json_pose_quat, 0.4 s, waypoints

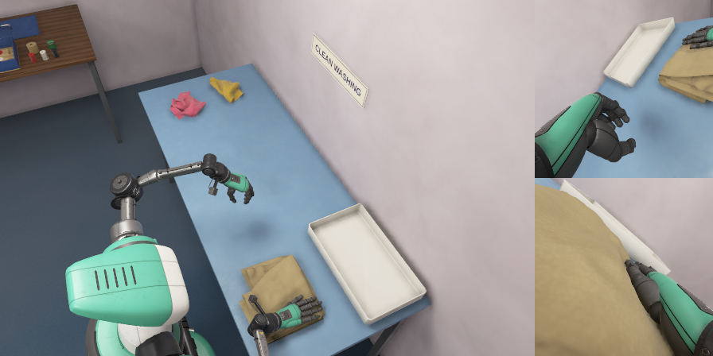R 549 -70 773, 39 0 -92, 92 1 39, 29, tips 53 105 74, 27 144 97, 4 153 102, -18 144 99, -40 123 85. L 497 355 1024, 0 0 -100, -91 41 0, 28, tips 15 -25 124, 21 -68 126, 4 -68 125, -13 -69 122, -27 -71 110. Base. Camera 173 -539 2320, 28 57 -77, 91 -42 2
{"right": {"position": [0.549, -0.070, 0.773], "rotation": [0.140, 0.691, 0.695, 0.142], "gripper": 0.029, "thumb": [0.053, 0.105, 0.074], "index": [0.027, 0.144, 0.097], "middle": [0.004, 0.153, 0.102], "ring": [-0.018, 0.144, 0.099], "little": [-0.040, 0.123, 0.085]}, "left": {"position": [0.497, 0.355, 1.024], "rotation": [0.000, 0.542, -0.841, 0.001], "gripper": 0.028, "thumb": [0.015, -0.025, 0.124], "index": [0.021, -0.068, 0.126], "middle": [0.004, -0.068, 0.125], "ring": [-0.013, -0.069, 0.122], "little": [-0.027, -0.071, 0.110]}, "base": [0.000, 0.000, 0.000]}

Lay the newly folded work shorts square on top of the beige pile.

{"right": {"position": [0.548, -0.071, 0.781], "rotation": [0.136, 0.692, 0.696, 0.136], "gripper": 0.027, "thumb": [0.052, 0.105, 0.075], "index": [0.027, 0.142, 0.099], "middle": [0.005, 0.153, 0.102], "ring": [-0.018, 0.143, 0.097], "little": [-0.040, 0.122, 0.086]}, "left": {"position": [0.498, 0.354, 1.023], "rotation": [0.001, 0.543, -0.840, 0.001], "thumb": [0.015, -0.025, 0.125], "index": [0.021, -0.068, 0.125], "middle": [0.004, -0.069, 0.125]}}
